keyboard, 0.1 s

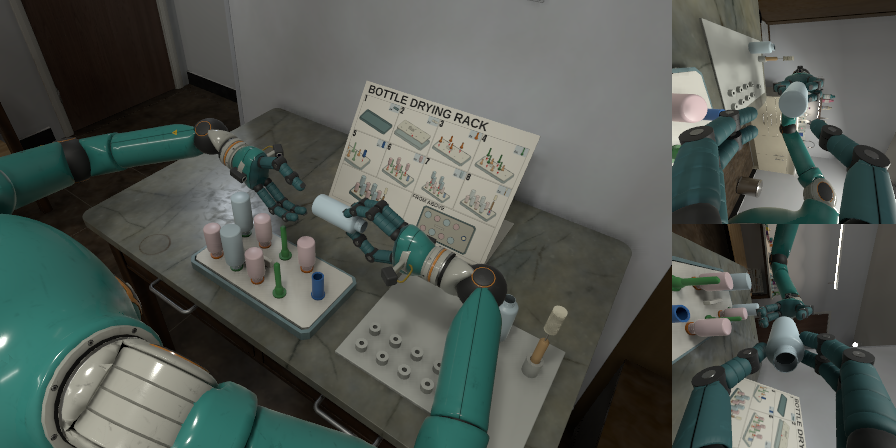R 39 530 611, -79 0 62, 1 -100 0, 32, tips 0 -25 145, 12 24 147, -12 23 146. L -66 533 681, 76 18 -62, 10 -98 -16, 58, tips 0 38 145, 12 -37 147, -12 -37 147. Base. Camera 1508, 1 66 75, 100 -1 0

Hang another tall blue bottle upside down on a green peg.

R> x15 L> d5 r2 k2 q1 l2
